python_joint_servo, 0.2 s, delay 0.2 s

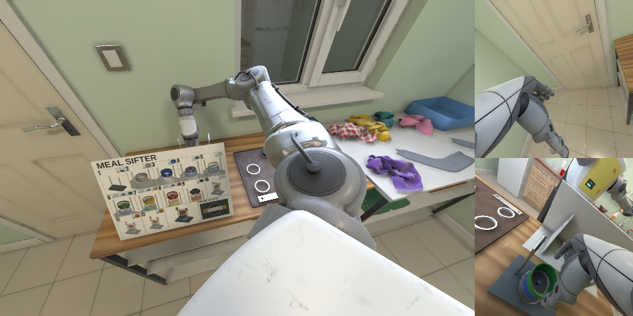R joints 75 62 -94 57 -49 97 40, 597 -378 137, 0 0 -100, -80 60 0, 56, tips 11 1 134, 17 100 135, 7 47 80, -11 43 71. L joints 14 81 20 132 80 -94 42, 490 449 372, 0 0 -100, -100 0 0, 104, tips 9 10 133, 25 -112 135, 6 -113 135, -11 -113 131. Torso joints 704. Base. Head -51 45. Camera 106 -63 625, 44 -55 -71, -78 -62 0
right.servo_j([1.306, 1.087, -1.635, 0.994, -0.847, 1.694, 0.706])
right.gripper.move(0.056)
right.move_thumb(0.011, 0.001, 0.134)
right.move_index(0.017, 0.100, 0.135)
right.move_middle(0.007, 0.047, 0.080)
right.move_ring(-0.011, 0.043, 0.071)
left.servo_j([0.247, 1.416, 0.354, 2.309, 1.398, -1.644, 0.738])
left.gripper.move(0.104)
left.move_thumb(0.009, 0.010, 0.133)
left.move_index(0.025, -0.112, 0.135)
left.move_middle(0.006, -0.113, 0.135)
left.move_ring(-0.011, -0.113, 0.131)
torso.move(0.704)
base.move(0.000, 0.000, 0.000)
head.move(-0.898, 0.787)

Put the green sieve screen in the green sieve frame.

right.servo_j([1.445, 1.179, -1.635, 1.036, -0.817, 1.832, 0.756])
right.gripper.move(0.034)
right.move_thumb(0.013, 0.018, 0.134)
right.move_index(0.017, 0.083, 0.135)
right.move_ring(-0.011, 0.043, 0.072)
left.servo_j([0.246, 1.416, 0.353, 2.310, 1.396, -1.643, 0.739])
head.move(-0.895, 0.786)
